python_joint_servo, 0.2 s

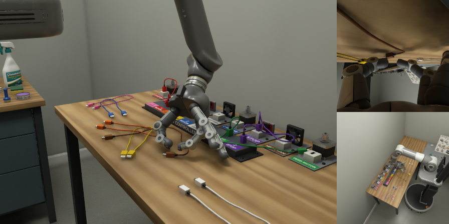R joints -2 72 -10 95 -31 64 64, 390 -143 26, -65 -30 -70, 32 -94 11, 19, tips 0 -23 158, 30 125 157, 0 20 160, -30 123 158. Torso joints 968. Base. Camera -84 -749 378, 57 76 -31, 80 -60 -1
arm.servo_j([-0.035, 1.252, -0.177, 1.660, -0.545, 1.121, 1.109])
arm.gripper.move(0.019)
arm.move_thumb(0.000, -0.023, 0.158)
arm.move_index(0.030, 0.125, 0.157)
arm.move_middle(0.000, 0.020, 0.160)
arm.move_ring(-0.030, 0.123, 0.158)
torso.move(0.968)
base.move(0.000, 0.000, 0.000)

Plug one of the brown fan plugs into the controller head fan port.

arm.servo_j([-0.026, 1.187, -0.171, 1.720, -0.556, 1.102, 1.115])
arm.move_thumb(0.000, -0.022, 0.158)
arm.move_ring(-0.030, 0.124, 0.157)
torso.move(0.969)
